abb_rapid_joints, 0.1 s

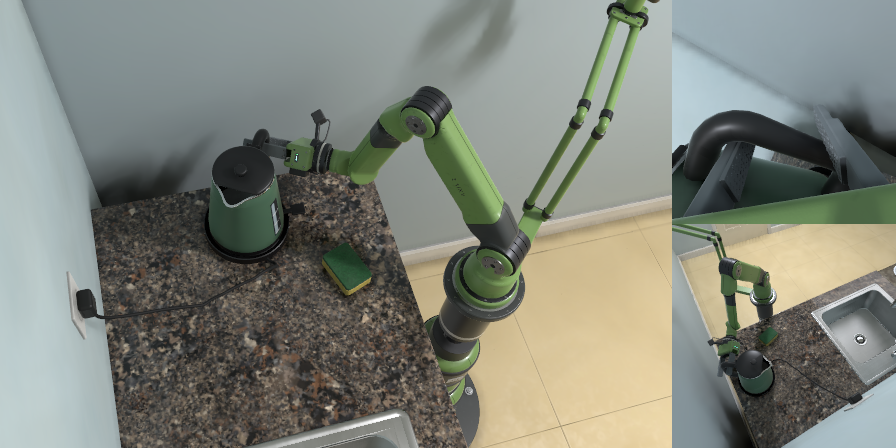R joints 5 38 126 137 83 25, 552 28 140, 97 23 -9, 11 -72 -69, 63. Camera 33 771 1377, 19 -47 -86, -87 -49 7
MoveAbsJ [4.7,37.9,126.1,136.9,82.7,25.0], vmax, fine, tool0;
g_MoveTo 63.3;

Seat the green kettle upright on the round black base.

MoveAbsJ [4.7,38.5,126.1,136.7,83.1,25.6], vmax, fine, tool0;
g_MoveTo 69.1;
